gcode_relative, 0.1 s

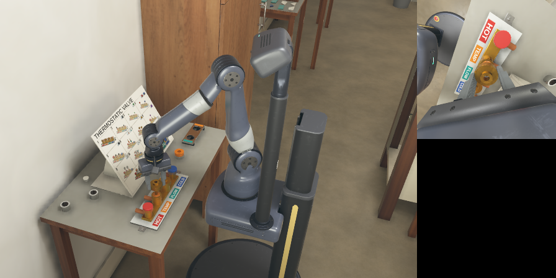R 349 189 114, 0 0 -100, 71 70 0, 47. Base. Camera -205 1280 1218, 25 -77 -59, -95 -32 3

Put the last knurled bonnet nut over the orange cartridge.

G91 G1 X0.2 Y0.7 Z-2.8 A0.0 B0.0 C0.0 S37.5
